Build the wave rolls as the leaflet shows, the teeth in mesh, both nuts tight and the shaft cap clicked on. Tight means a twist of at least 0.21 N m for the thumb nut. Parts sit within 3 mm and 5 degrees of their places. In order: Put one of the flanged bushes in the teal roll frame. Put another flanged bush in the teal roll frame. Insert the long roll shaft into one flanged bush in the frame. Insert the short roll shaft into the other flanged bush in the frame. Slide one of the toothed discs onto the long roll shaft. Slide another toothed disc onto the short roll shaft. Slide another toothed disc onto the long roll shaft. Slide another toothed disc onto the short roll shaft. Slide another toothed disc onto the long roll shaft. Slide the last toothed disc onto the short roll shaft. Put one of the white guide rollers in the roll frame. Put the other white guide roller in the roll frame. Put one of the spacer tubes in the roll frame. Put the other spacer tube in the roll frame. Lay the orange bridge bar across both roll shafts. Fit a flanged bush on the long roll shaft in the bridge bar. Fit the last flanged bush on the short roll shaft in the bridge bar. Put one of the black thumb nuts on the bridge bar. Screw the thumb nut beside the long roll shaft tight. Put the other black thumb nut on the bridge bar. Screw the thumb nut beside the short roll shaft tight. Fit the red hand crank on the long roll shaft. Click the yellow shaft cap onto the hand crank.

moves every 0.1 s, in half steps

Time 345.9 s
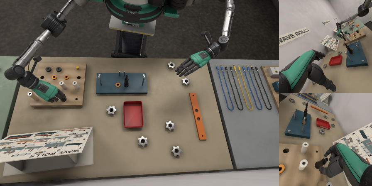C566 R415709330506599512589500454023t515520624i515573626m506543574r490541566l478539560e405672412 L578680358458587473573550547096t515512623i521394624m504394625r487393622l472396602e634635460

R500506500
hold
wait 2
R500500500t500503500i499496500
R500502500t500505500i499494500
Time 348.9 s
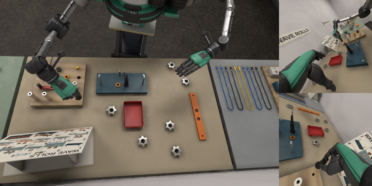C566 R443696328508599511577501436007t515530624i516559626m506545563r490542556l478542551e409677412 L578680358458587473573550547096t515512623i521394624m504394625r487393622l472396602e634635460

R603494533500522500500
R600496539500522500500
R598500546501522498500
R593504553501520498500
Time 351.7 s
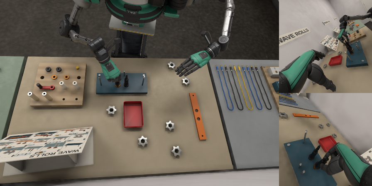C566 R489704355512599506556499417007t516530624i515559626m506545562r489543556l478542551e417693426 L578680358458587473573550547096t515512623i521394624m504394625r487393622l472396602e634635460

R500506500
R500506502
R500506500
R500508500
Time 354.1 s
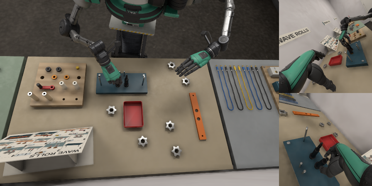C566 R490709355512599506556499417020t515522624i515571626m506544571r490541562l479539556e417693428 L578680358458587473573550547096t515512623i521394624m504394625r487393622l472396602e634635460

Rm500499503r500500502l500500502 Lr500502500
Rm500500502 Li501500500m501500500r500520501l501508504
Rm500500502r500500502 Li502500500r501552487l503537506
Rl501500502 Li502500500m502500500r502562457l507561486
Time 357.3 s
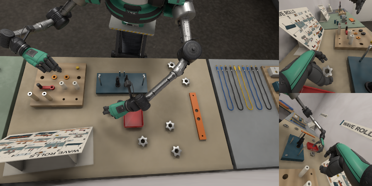C566 R418680350545587477577450460019t515523624i515571626m506543574r490540566l478539560e402684438 L485715317476588540586500551060t515490625i524416626m506416625r490460566l479461560e577656368

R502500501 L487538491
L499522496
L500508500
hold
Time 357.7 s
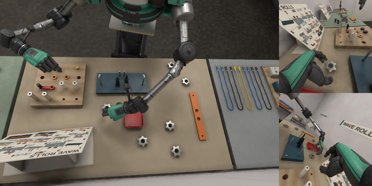C566 R418680350545586477577450461019t515523624i515571626m506543574r490540566l478539560e402684438 L484719316475588540585501552060t515490625i524416626m506416625r490460566l479461560e573659368

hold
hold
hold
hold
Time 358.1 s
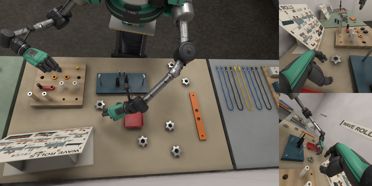C566 R418680350545586477577450461019t515523624i515571626m506543574r490540566l478539560e402684438 L484719316475588540585501552060t515490625i524416626m506416625r490460566l479461560e573659368

hold
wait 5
L489488505
L474478511
L451478520e480484493
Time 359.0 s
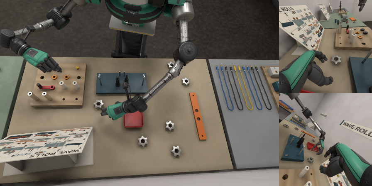C566 R418680350545586477577450461019t515523624i515571626m506543574r490540566l478539560e402684438 L482716317475588540585501552060t515490625i524416626m506416625r490460566l479461560e572658368

L437488528501502498500e463484493
R498500500 L430498532
L435510528
L453518520
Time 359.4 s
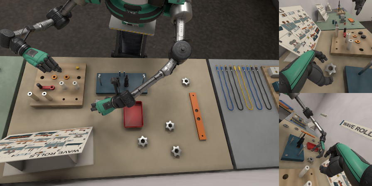C566 R417680350545586477577450460019t515523624i515571626m506543574r490540566l478539560e402684438 L469716322476588541586499551060t515490625i524416626m506416625r490460566l479461560e564656367

L474522511
L489514505
hold
hold
hold
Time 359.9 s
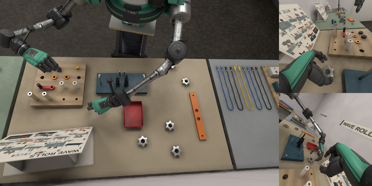C566 R418680350545586477577450461019t515523624i515571626m506543574r490540566l478539560e402684438 L465719324476588541586499551060t515490625i524416626m506416625r490460566l479461560e560658367

hold
L500512500
L500524500
L500536500
L498538500
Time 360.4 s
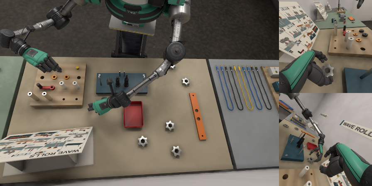C566 R418680350545586477577450461019t515523624i515571626m506543574r490540566l478539560e402684438 L465723324476588541586499551060t515490625i524416626m506416625r490460566l479461560e559660368

L500532502
L500524502
L500512500
hold
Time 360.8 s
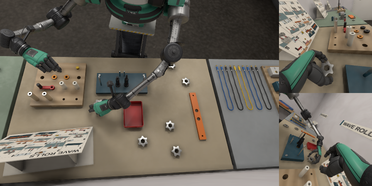C566 R418680350545586477577450461019t515523624i515571626m506543574r490540566l478539560e402684438 L465729324476588541586499551060t515490625i524416626m506416625r490460566l479461560e557663370

L500500500500498500500
hold
hold
Lt500497500i500502500m500503500
L500500500t500495500i500504500m500505500
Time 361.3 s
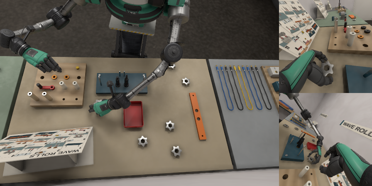C566 R418680350545586477577450461019t515523624i515571626m506543574r490540566l478539560e402684438 L465729324476588541585499552059t515490625i524416626m506416625r490460566l479461560e557663370

Lt500495500i500504500m500505500
L500500500t500496500i500505500m500505500
Lt500496500i500505500m500505500
Lt500496500i500505500m500505500
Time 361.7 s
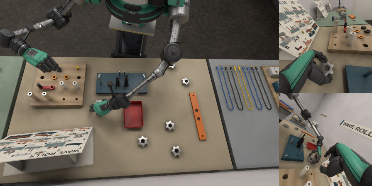C566 R418680350545586477577450461019t515523624i515571626m506543574r490540566l478539560e402684438 L465729324476588541585499552048t515485625i524422626m506423625r490460566l479461560e557663370

Lt500496500i500505500m500505500
Lt500496500i500500499m500505500
Li500502499m500502499
Lt501488498i500506499m500505498r500500498l500500498
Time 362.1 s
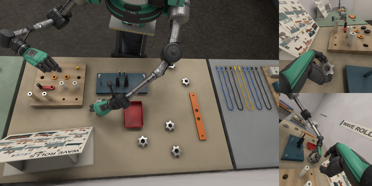C566 R418680350545586477577450461019t515523624i515571626m506543574r490540566l478539560e402684438 L465729324476588541585499552043t515483625i524424625m506425626r490460566l479461560e557663370

Lt501480496i499511499m500508497r500500497l501500497
Lt501479495m500510497r500500497
Lt502478495i499512498m499511497r500500497l501499497
Li499513498m499511497r500500497
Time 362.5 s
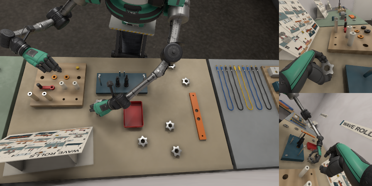C566 R418680350545586477577450461019t515523624i515571626m506543574r490540566l478539560e402684438 L465729324476588541585499552040t515480624i523425625m506426625r490460562l479460556e557663370

L500496500t502483496i499510498m499509498r500500497l500500498
L502480501t502485497i500509499m500508498r500500497l500500498
L505458503l500500498e524472488
L510432508t502483497r500499497l500499498e541458482
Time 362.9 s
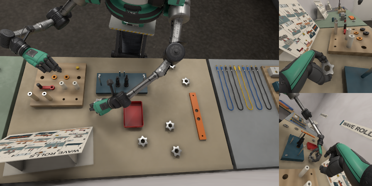C566 R417680350545586477577450461019t515523624i515571626m506543574r490540566l478539560e402684438 L465724324476588540585499552040t515481624i524426626m507427625r490460559l479460553e559661369

L520416514t502481496i499510498m499509498l500499498e555452482
L533408527500500500500t502479495i499511498m499510497e573450486
L546406536t502478495i499512498r499499499l500499499e585446494
L557414546r499499499l500499499e591446502
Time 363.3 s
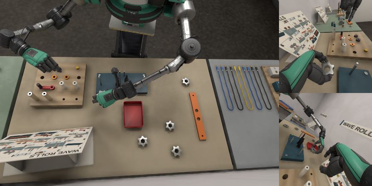C566 R418680350545586477577450461019t515523624i515571626m506543574r490540566l478539560e402684438 L473705330476589540585500552039t515481624i523426626m507427625r490459557l478459552e574651366

L564422550
L570430557502500500500
L574438560502498500500t503478495r500499499
L577446563
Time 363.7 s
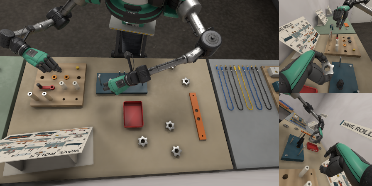C566 R418680350545586477577450461019t515523624i515571626m506543574r490540566l478539560e402684438 L487692342475589539584500554039t515481624i523426626m507427625r490458556l478458551e593642370

L579456563
L574470560e577478547
L564482552500500498500
L546498538
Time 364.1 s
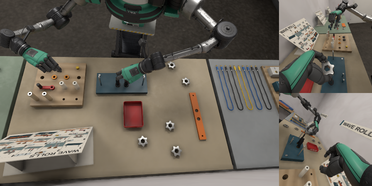C566 R418680350545586477577450461019t515523624i515571626m506543574r490540566l478539560e402684438 L501686354475589538584500554039t515481624i523426626m507427625r490458556l478458551e610637380

L529510524502500500500
L515510509
hold
hold
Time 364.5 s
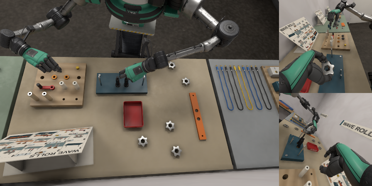C566 R418680350545586477577450460019t515523624i515571626m506543574r490540566l478539560e402684438 L504688356475588539584500554039t515481624i523426626m507427625r490458556l478458551e614638383

hold
hold
L500498502
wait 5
L497504495505500503500
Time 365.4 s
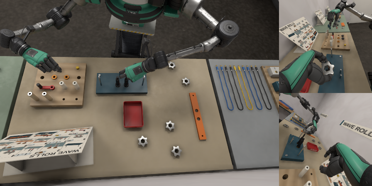C566 R418680350545586477577450461019t515523624i515571626m506543574r490540566l478539560e402684438 L504688356475588540584499554039t515481624i523426626m507427625r490458556l478458551e614638383

L496510491508498506500
L496522493506498507500
L499534496503500503500
L500544500
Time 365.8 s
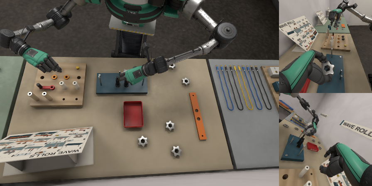C566 R418680350545586477577450461019t515523624i515571626m506543574r490540566l478539560e402684438 L503693355472586543584500554039t515481624i523426626m507427625r490458556l478458551e613641382

L500548500
L500538502
L500526502
L500516500
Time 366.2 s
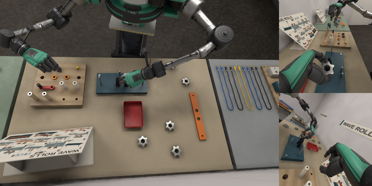C566 R418680350545586477577450461019t515523624i515571626m506543574r490540566l478539560e402684438 L503701355472586543584500554039t515481624i523426626m507427625r490458556l478458551e612645382

L500512500
L500512500
L500516500
L500530500e495506497
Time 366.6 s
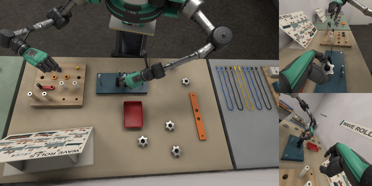C566 R418680350545586477577450461019t515523624i515571626m506543574r490540566l478539560e402684438 L503705355472586543584500554039t515481624i523426626m507427625r490458556l478458551e611646382

L500542500e493512496
L500550500e491518496
L500552500e491524498
L500542500e494518499
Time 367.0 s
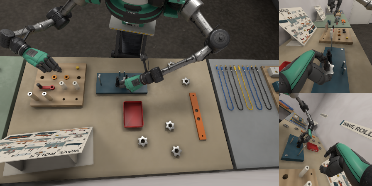C566 R418680350545586477577450461019t515523624i515571626m506543574r490540566l478539560e402684438 L503715355472586543584500554039t515481624i523426626m507427625r490458556l478458551e610650381

L500530500e494514499
L500514500e498506500
Le500502500
hold
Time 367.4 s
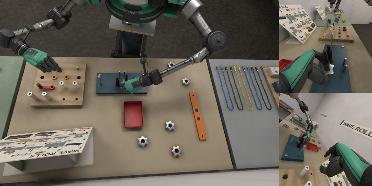C566 R418680350545586477577450460019t515523624i515571626m506543574r490540566l478539560e402684438 L503719355472586543584500554039t515481624i523426626m507427625r490458556l478458551e609652381

hold
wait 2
L500500502t502489498i500506499m499505499
Lt500501500i500501500m500501500
Li500499500m500499500
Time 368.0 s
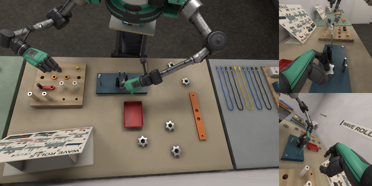C566 R418680350545586477577450461019t515523624i515571626m506543574r490540566l478539560e402684438 L503719355472586543584500554041t515482624i523426626m506427625r490458556l478458551e609652381

Lt500501500i500498500m500498500
Lt500501500i500497500m500498500
L500500500t500502500i500497500m500497500
Lt500505500i500496500m500495500r500500503l500501503
Lt500503500r500501504
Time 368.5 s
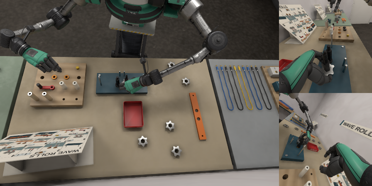C566 R418680350545586477577450461019t515523624i515571626m506543574r490540566l478539560e402684438 L503719355472586543584500554049t515485625i523421626m506423626r490458557l478458551e609652381

Lr500503504l501502506
L500496500r500501505l500501503
L500478500l500500503
L500456500r500500504l500500502
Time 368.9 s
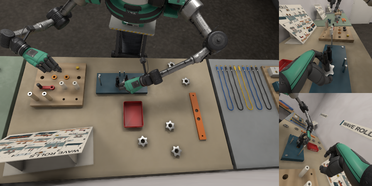C566 R418680350545586477577450461019t515523624i515571626m506543574r490540566l478539560e402684438 L503718355472586543584500554052t515487625i523420626m506420626r490460563l478460557e609651381

L500430500r500500502
L500410502r500500502e513460503
L500394500l501500501e513454503
L506392501500502500500r500500501e516454506
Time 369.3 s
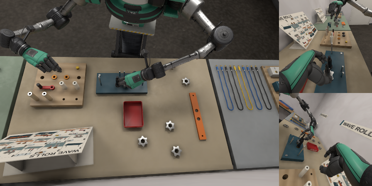C566 R418680350545586477577450461019t515523624i515571626m506543574r490540566l478539560e402684438 L503700355472586543584500554053t515487625i523420626m506420626r490460565l478460558e612644382

L534412506495506497500r500500501
L568442510490512494500l500501501
L596474514488518493500
L609498517488520493500
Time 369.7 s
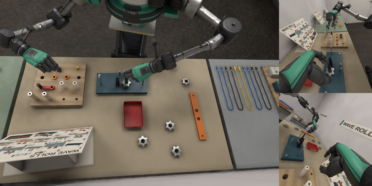C566 R417680350545586477577450461019t515523624i515571626m506543574r490540566l478539560e402684438 L515687356478589539588501548053t515487625i523420626m506420626r490460566l479461560e620638390

L613512518485520491500
L613518518485520491500
L611522516484522492500
L611526516484522494500
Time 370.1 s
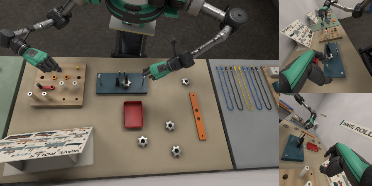C566 R418680350545586477577450461019t515523624i515571626m506543574r490540566l478539560e402684438 L539690360488594531593501536053t515487625i523420626m506420626r490460566l479461560e631638406

L613528516484522494500
L613530518484520494500
L611534518484520494500
L611538516484520496500
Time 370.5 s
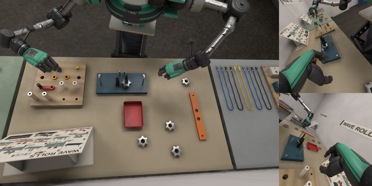C566 R418680350545586477577450461019t515523624i515571626m506543574r490540566l478539560e402684438 L562696363495598520598500522053t515487625i523420626m506420626r490460566l479461560e636636423

L609540517485520496500
Re500500502 L607542515483518498500e506496560
L605546516485518497500
L600550515485518497500
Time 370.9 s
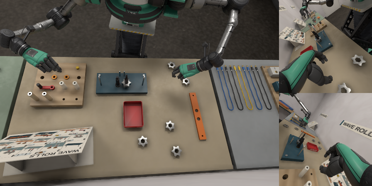C566 R418680350545586477577450461019t515523624i515571626m506543574r490540566l478539560e402684438 L585705366499600508600501509053t515487625i523420626m506420626r490460566l479461560e638635435

L586556514487516497500
L568556510489512498500
L543550506494508499500
L523540503496504499500
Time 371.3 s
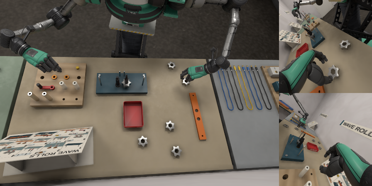C566 R418680350545586477577450461019t515523624i515571626m506543574r490540566l478539560e402684438 L600717368500600501600500500053t515487625i523420626m506420626r490460566l479461560e638634438

L508522500
L502508501
hold
hold
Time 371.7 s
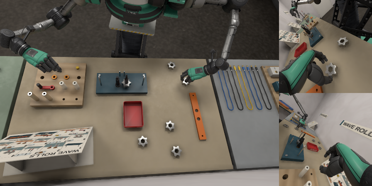C566 R418680350545586477577450461019t515523624i515571626m506543574r490540566l478539560e402684438 L601720368500600500600500499053t515487625i523420626m506420626r490460566l479461560e638635437

hold
L498510500t500502500i500497500m500497500
L499522502t500504500i500496500m500496500
L499532502
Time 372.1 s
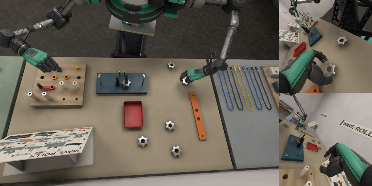C566 R418680350545586477577450461019t515523624i515571626m506543574r490540566l478539560e402684438 L601723369500600500600500499058t515489625i523417626m506417625r490460566l479461560e638635436

L498534500t500502500
L498530500
L500522500
hold
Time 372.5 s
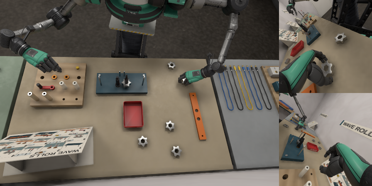C566 R418680350545586477577450461019t515523624i515571626m506543574r490540566l478539560e402684438 L601728368501600500600499499060t515491625i523416626m506416625r490460566l479461560e638636433

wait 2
L500500500
Lt500497500i500502500m500503500
Lt500495500i500504500m500505500
L500502500m500505500
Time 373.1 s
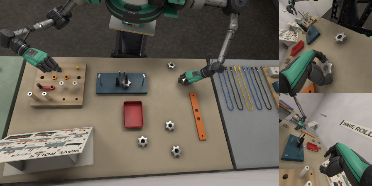C566 R418680350545586477577450461019t515523624i515571626m506543574r490540566l478539560e402684438 L601729368501600500600499499056t515488625i523418626m506418626r490460566l479461560e638636433

Lt500496500i500504500m500505500
Lt500496500i500505500m500505500
Lt500496500i500505500m500505500
Lt500496500i500500499m500501500
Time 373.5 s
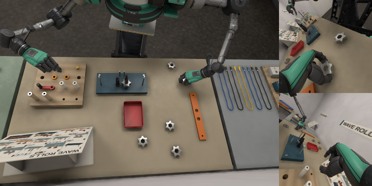C566 R418680350545586477577450461019t515523624i515571626m506543574r490540566l478539560e402684438 L600729368500600500600500499045t515484625i523423626m506424626r490460566l479461560e638636433

Lt500496500m500499500
Lt500496499i500504499m500503499
Lt501488498i500509500m500508498r500500497l500499498
Lt502481496i499513499m499512497l501500497
Lt502479495r500500497l501499497
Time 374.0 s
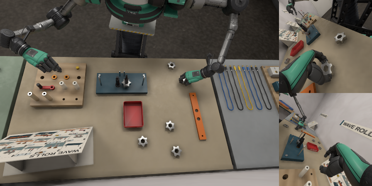C566 R418680350545586477577450461019t515523624i515571626m506543574r490540566l478539560e402684438 L600729368500600500600500499041t515481624i524424626m507427625r490460564l479461558e638636433

Lt502478495i499512498m499510497r500500497l501499497
Lr500500497
Lr500500497l500500498
L498496500t501485497i500509498m500507498r500500497l500500498
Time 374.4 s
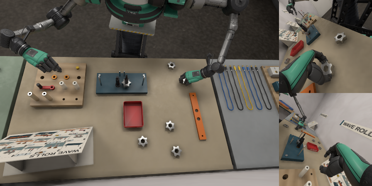C566 R418680350545586477577450461019t515523624i515571626m506543574r490540566l478539560e402684438 L601729368500600500600500499040t515481624i523425625m506427625r490460561l479460555e638636433

L498480500l500500498
L492458500500502500500r500499497l500499498
L477438497500506500500t501482496i499510498l500499498
L460426495500510500500t501480496m499509498
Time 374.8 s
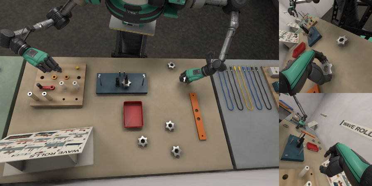C566 R418680350545586477577450461019t515523624i515571626m506543574r490540566l478539560e402684438 L598722368500600500600500497040t515481624i524425625m507427625r490459557l478459552e638635435

L439422494500516500500t502478495i499512498m499510497r500499499l500499499
L424426492500520500500
L413434490500524500500r499499499
L407440492502524500500r499499499
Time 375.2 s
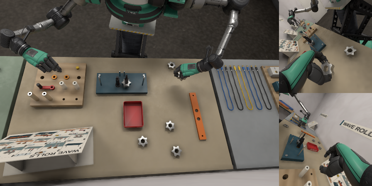C566 R418680350545586477577450461019t515523624i515571626m506543574r490540566l478539560e402684438 L583707367500600499599499484040t515481624i523425625m506427625r490458556l478458551e638635432

L403446491500526500500
L401450491500526500500
L399454492500526502500
L397458490500526502500e473502408
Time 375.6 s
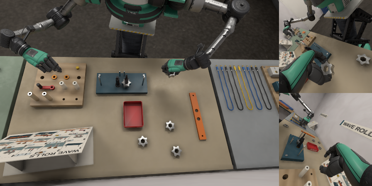C566 R418680350545586477577450461019t515523624i515571626m506543574r490540566l478539560e402684438 L563696365501600500594499466040t515481624i523425625m506427625r490458556l478458551e635637417

L396464488500528500500
L396466488500528500500
L395470491500528500500
L393472491500528500500
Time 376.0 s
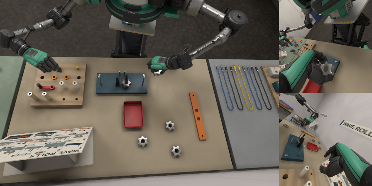C566 R418680350545586477577450460019t515523624i515571626m506543574r490540566l478539560e402684438 L541690362501600500585499447040t515481624i523425625m506427625r490458556l478458551e625637396

L392476489499528502500
L392480489499528502500e413494414
L392484489500528500500e404492420
L390488490500530500500e394494427
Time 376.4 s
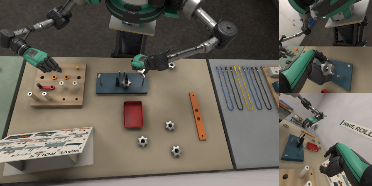C566 R418680350545586477577450461019t515523624i515571626m506543574r490540566l478539560e402684438 L518686360501600500572499431040t515481624i523425625m506427625r490458556l478458551e607636377

L390498490499530502500e388502439
L395508491499528502500e387506451
L410520493498524500500e399510465
L429532495498518500500e416516477
